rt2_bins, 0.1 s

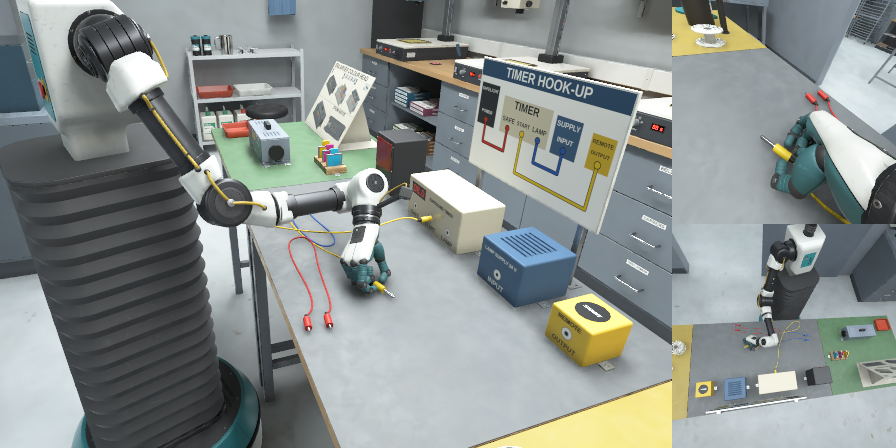R 354 -545 1, 14 -41 -90, -95 -32 0, 11, tips 17 29 106, 17 65 108, 6 44 74, -10 41 66, -22 39 59. Base. Camera -202 -1123 567, 54 71 -46, 80 -60 1

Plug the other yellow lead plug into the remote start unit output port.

0 128 128 127 128 128 128 237 128 128 128 128 126 128 128 128 128 128 128 128 128 128 128 128 128 128
